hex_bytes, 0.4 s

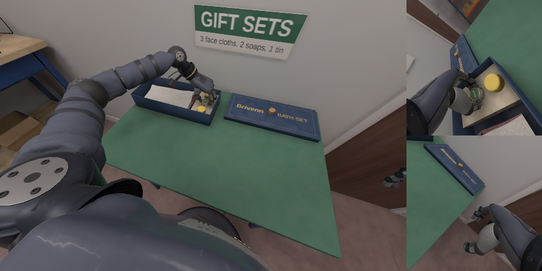R 466 341 62, -2 100 -5, 16 6 99, 60, tips 15 9 124, 24 84 126, 6 84 125, -10 41 66, -21 39 60. L 9 432 512, 6 98 16, -95 1 31, 27, tips 15 -26 124, 24 -68 125, 6 -68 125, -10 -43 56, -22 -42 51. Base. Camera 495, 0 81 58, 100 0 0

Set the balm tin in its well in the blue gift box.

8008008008008008005ED80080080080080080080080080080080080080080080080580680B8008008009557FA87E8057F579280880078E80380281181C800800800800800800
